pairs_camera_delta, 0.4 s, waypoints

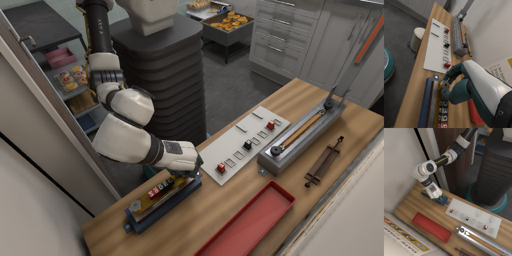R -23 111 548, 8 68 73, 94 -29 17, 20, tips 15 30 124, 24 66 125, 6 64 125, -10 40 64, -21 39 57. Base. Camera 551, -8 -68 -73

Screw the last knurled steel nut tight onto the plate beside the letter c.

position x=-1 y=-1 z=+1 rotation rx=+4.1 ry=+33.5 rz=+36.3 grip=-15 thumb thumb_x=+1 thumb_y=+10 thumb_z=-3 index index_x=-1 index_y=-6 index_z=-2 middle middle_x=+0 middle_y=-6 middle_z=-2 ring ring_x=+0 ring_y=+0 ring_z=-4 little little_x=+0 little_y=+0 little_z=-3 | base forward=+0 left=+0 turn_left=+0.0
